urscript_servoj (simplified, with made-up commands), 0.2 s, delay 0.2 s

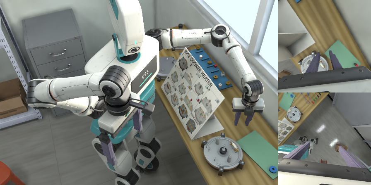R joints 1 141 24 78 -39 115 -169, 326 -390 550, 0 0 -100, 0 -100 0, 128. L joints 100 27 -113 73 -77 79 -20, 550 205 131, -4 7 -100, 89 46 0, 40. Torso joints 395. Base. Camera 674 -769 1299, -41 56 -72, 84 54 -6
right: servoj([0.0153, 2.4629, 0.4205, 1.3577, -0.6779, 2.0141, -2.9444])
right: rq_move(0)
left: servoj([1.7478, 0.4788, -1.9785, 1.2793, -1.3478, 1.3842, -0.3512])
left: rq_move(176)
set_torso([0.395])
set_base([0.000, 0.000, 0.0000])

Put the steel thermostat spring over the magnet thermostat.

right: servoj([0.0171, 2.4609, 0.4193, 1.3631, -0.6791, 2.0115, -2.9427])
left: servoj([1.8006, 0.7282, -2.0415, 1.4606, -1.4339, 1.3724, -0.6341])
set_torso([0.396])
